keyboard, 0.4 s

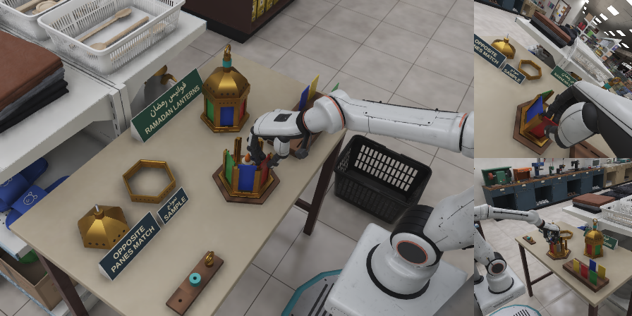R 125 928 808, -4 100 4, -83 -5 55, 12, tips 21 50 176, 34 83 178, 9 83 178, -14 60 85, -31 58 77. Base. Camera 1059, 4 75 66, 100 -5 0

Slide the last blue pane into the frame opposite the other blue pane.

> d8 r34 w17 middle 0 1 0 ring 0 0 6 little 0 0 3
